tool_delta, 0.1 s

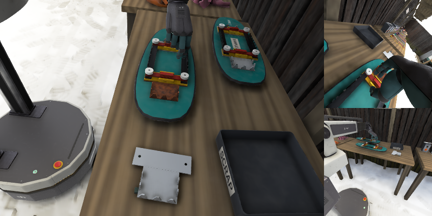R 95 360 591, 0 100 0, 15 0 -99, 34, tips 15 23 122, 24 72 123, 6 72 123, -8 31 79, -18 32 71. Base. Camera 1338, 8 73 68, 99 -10 0

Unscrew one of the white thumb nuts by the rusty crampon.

R507515512500499541500t500500500i500501500m500500500r499500500l501500500 B500500500
